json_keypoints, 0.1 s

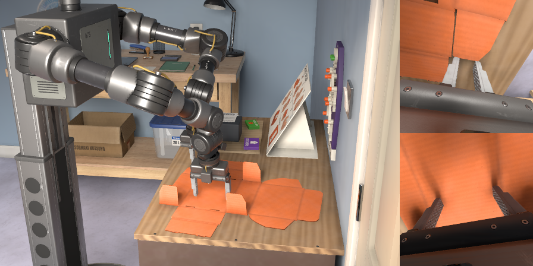R 527 -84 16, 0 20 -98, 100 -2 0, 96. L 418 143 14, 1 15 -99, -100 5 0, 28. Base. Camera 902 -1486 785, -26 90 -36, 96 27 -2
{"right": {"points": [526.7, -108.3, 133.8, 469.4, -82.7, 16.3, 585.0, -84.8, 16.4]}, "left": {"points": [417.3, 125.9, 132.4, 394.5, 144.6, 13.7, 442.1, 142.1, 13.7]}, "base": [0.0, 0.0, 0.000]}

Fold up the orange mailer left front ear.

{"right": {"points": [526.6, -109.2, 120.8, 468.7, -83.4, 3.6, 584.6, -85.5, 3.2]}, "left": {"points": [407.3, 124.7, 132.3, 395.9, 141.8, 11.7, 443.4, 138.7, 16.2]}}
